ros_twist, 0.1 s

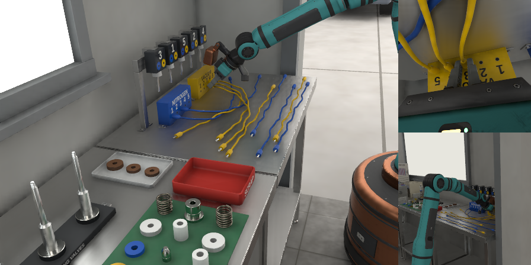R 856 270 833, 67 11 -74, -16 99 0, 13. Camera 92 1572 1349, 49 -76 -44, -85 -52 -6

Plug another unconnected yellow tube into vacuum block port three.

twist: {linear: {x: -0.003, y: 0.000, z: 0.002}, angular: {x: 0.00, y: 0.00, z: 0.00}}
gripper: {position: 0.024}
